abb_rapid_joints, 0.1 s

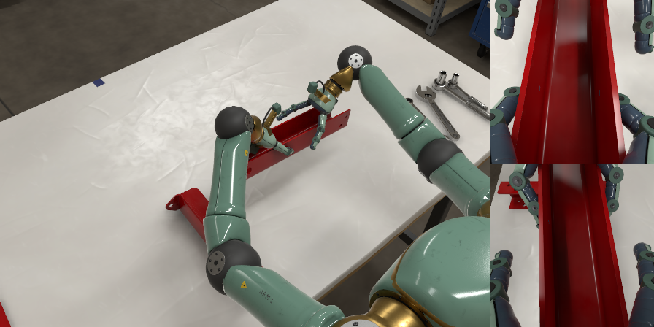R joints 61 32 -22 72 94 -99 27, 489 -153 184, 2 79 -62, 100 -2 1, 83, tips 0 -49 96, 0 49 97. L joints 71 3 -46 65 -100 79 -131, 489 -112 173, -1 -72 -69, -100 -2 2, 42, tips 0 25 96, 0 -28 97. Torso joints 344. Camera -101 535 1043, 50 -47 -73, -64 -76 5
T_ROB_R: MoveAbsJ [60.5,32.3,-22.1,71.8,93.6,-99.4,27.0], vmax, fine, tool0;
T_ROB_R: g_MoveTo 83.2;
T_ROB_R: Set_thumb [0.0,-49.4,96.3];
T_ROB_R: Set_index [0.0,49.1,96.9];
T_ROB_L: MoveAbsJ [71.3,3.1,-46.5,65.3,-100.4,79.1,-131.5], vmax, fine, tool0;
T_ROB_L: g_MoveTo 42.2;
T_ROB_L: Set_thumb [0.0,24.8,95.7];
T_ROB_L: Set_index [0.0,-28.3,96.5];
Set_torso [343.9];

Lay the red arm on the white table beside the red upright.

T_ROB_R: MoveAbsJ [60.2,36.7,-19.1,74.5,95.7,-101.0,30.0], vmax, fine, tool0;
T_ROB_R: Set_thumb [0.0,-49.9,96.2];
T_ROB_R: Set_index [0.0,49.4,97.0];
T_ROB_L: MoveAbsJ [70.5,5.3,-46.0,66.7,-101.3,77.6,-130.4], vmax, fine, tool0;
T_ROB_L: g_MoveTo 27.1;
T_ROB_L: Set_thumb [0.0,-11.1,76.8];
T_ROB_L: Set_index [0.0,19.9,64.5];
